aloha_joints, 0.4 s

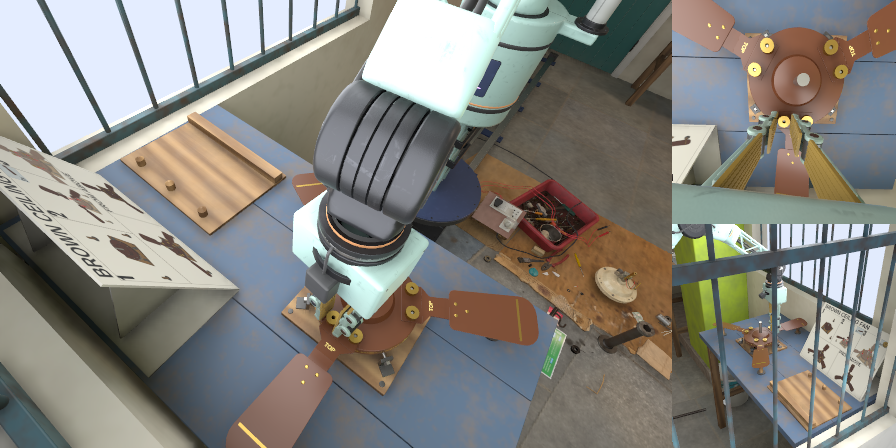R joints -7 63 64 0 53 14, 1025 129 94, 0 0 -100, 11 99 0, 26. Torso joints 158. Camera 1219 199 610, -53 -27 -81, -59 80 12
[-0.129, 1.103, 1.111, -0.001, 0.928, 0.244, 0.15, 0.158]

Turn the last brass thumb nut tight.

[-0.135, 1.085, 1.156, -0.002, 0.902, 0.248, 0.15, 0.158]
